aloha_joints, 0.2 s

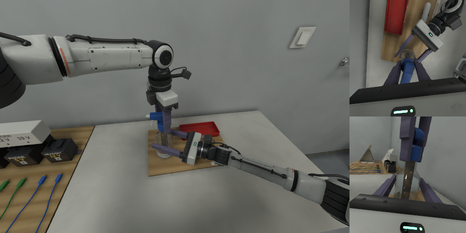R joints 38 39 -68 90 0 21 -131, 530 10 106, 44 90 0, 90 -44 0, 80. L joints 108 2 -109 65 114 -82 172, 520 -11 182, 0 0 -100, -91 -41 0, 44. Torso joints 338. Base. Head -7 40. Camera 154 -10 537, 76 -9 -64, -12 -99 0
[1.890, 0.036, -1.902, 1.139, 1.994, -1.428, 3.007, 0.34, 0.663, 0.688, -1.190, 1.572, 0.002, 0.369, -2.285, 0.63, 0.338, 0.000, 0.000, 0.000, -0.117, 0.700]

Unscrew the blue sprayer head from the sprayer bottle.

[1.922, 0.035, -1.875, 1.117, 2.011, -1.476, 2.996, 0.27, 0.663, 0.689, -1.190, 1.572, 0.001, 0.369, -2.285, 0.78, 0.338, 0.000, 0.000, 0.000, -0.115, 0.700]
